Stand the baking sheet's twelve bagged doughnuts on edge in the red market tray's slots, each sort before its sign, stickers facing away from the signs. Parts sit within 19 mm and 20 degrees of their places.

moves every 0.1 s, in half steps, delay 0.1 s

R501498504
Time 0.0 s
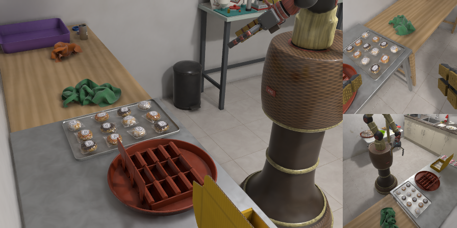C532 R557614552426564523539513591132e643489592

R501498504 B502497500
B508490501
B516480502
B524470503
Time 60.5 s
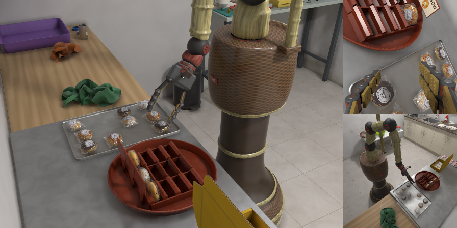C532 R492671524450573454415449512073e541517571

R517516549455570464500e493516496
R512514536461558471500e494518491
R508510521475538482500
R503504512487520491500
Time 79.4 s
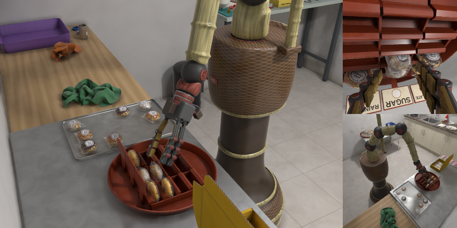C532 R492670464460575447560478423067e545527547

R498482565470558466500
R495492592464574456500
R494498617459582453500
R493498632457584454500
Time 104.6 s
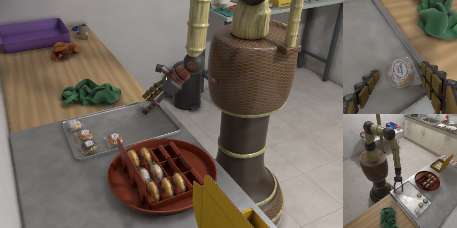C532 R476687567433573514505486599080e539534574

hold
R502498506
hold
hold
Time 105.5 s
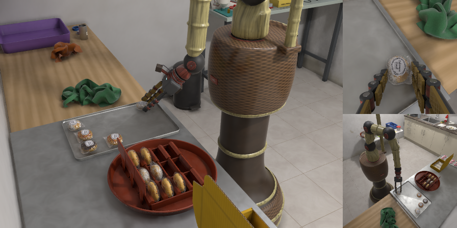C532 R476687567433573515505485599044e539534574

R502466499
R507450488500498500500
R513442470500494500500
R520446451500488500500
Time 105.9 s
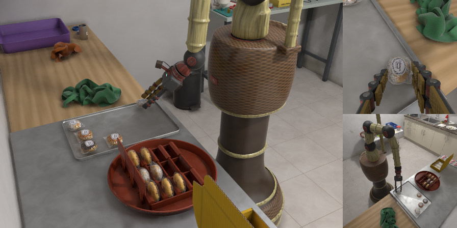C532 R477681566433573514505485599044e541529575

R523452438500484500500
R520468443500486500500
R514482459499490498500
R508492481
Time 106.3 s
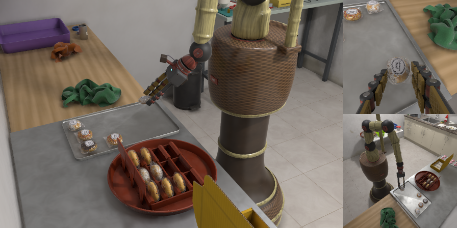C532 R481672554432573508495485599044e548522574

R501494496498498501500
hold
hold
hold
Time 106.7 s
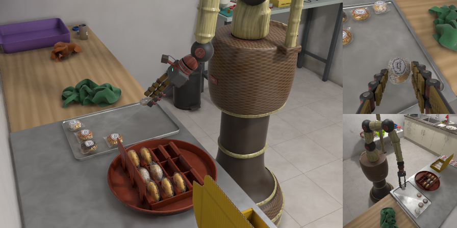C532 R482671552432573506493485599044e549521574

hold
hold
hold
hold
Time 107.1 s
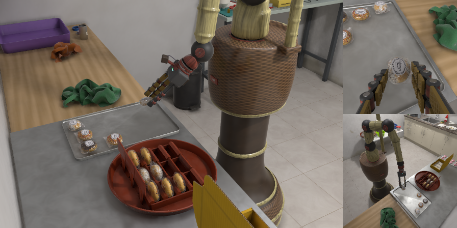C532 R482671551432573506493485599044e549521574

hold
hold
hold
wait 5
R502496499504494499500
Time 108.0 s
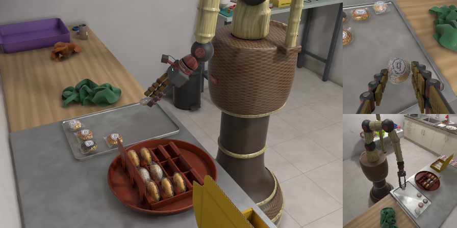C532 R482671552432573506493485599044e549521574

R502496493510482499500
R507494478525460500500
R510494460539436500500
R516492434552418503500
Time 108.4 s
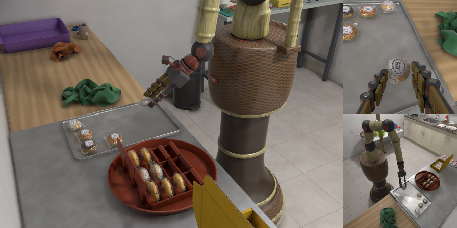C532 R482671548431573501474473593044e549521572

R520490412559408505500
R521488393560404509500
R523488384561404511500
R524486380559404513500
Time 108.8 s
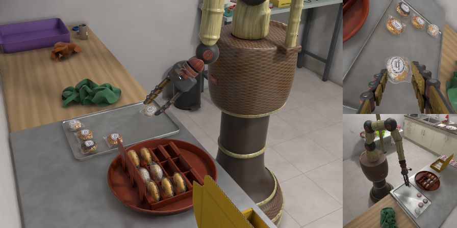C532 R486670531431572489433444549044e551520566

R526486379558402518500
R526486379558402522500
R526486379556402524500
R526484379553404527500
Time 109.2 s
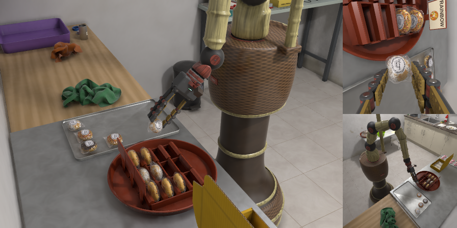C532 R491668506435572473435430470044e553520558

R525486384552404532500
R523486392550402534500
R520486404547404537500
R515488424543410538500
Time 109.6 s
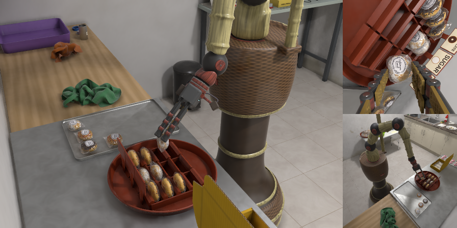C532 R496666481443571459491445417044e554521551

R514494445536418536500
R509504464526436528500
R505512480517458518500
R502522493509480510500
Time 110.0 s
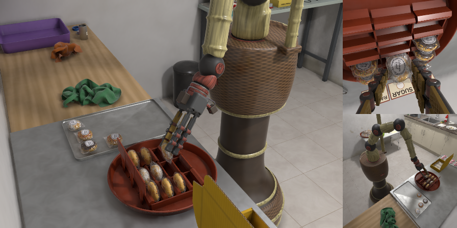C532 R499666468452571448551474418044e553523548

R500524500501492504500
R501522504
R499516504
R501508504
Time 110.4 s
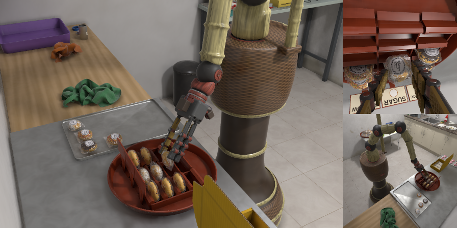C532 R500672466454571446560480423044e551528546

R501504504
R501508502501500498500
R501516502
R501514504503498495500
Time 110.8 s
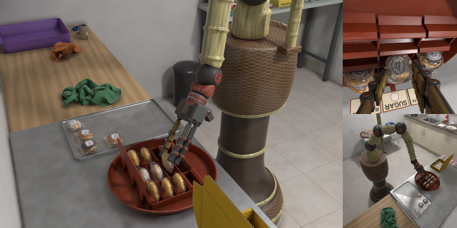C532 R500675467455572447560480422044e550530545

R503512505504496493523
hold
hold
R503496503
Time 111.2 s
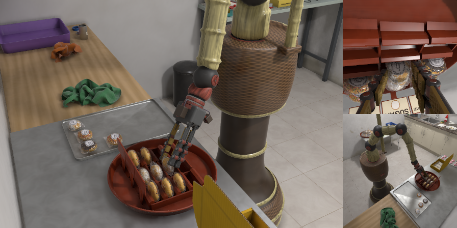C532 R500677467458574447560479423044e549531545

hold
hold
hold
hold
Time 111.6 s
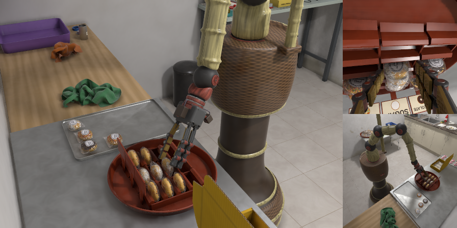C532 R500677467458574447560479423065e549531545

hold
hold
hold
R503486503
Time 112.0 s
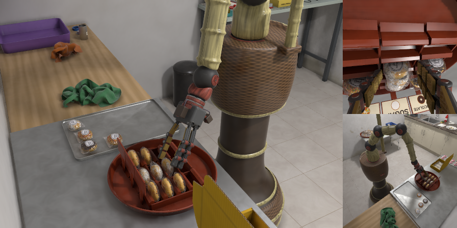C532 R500677467458574447560479423067e549531545

R506474507
R510454508
R514446513497504497500
R507446513491518490500
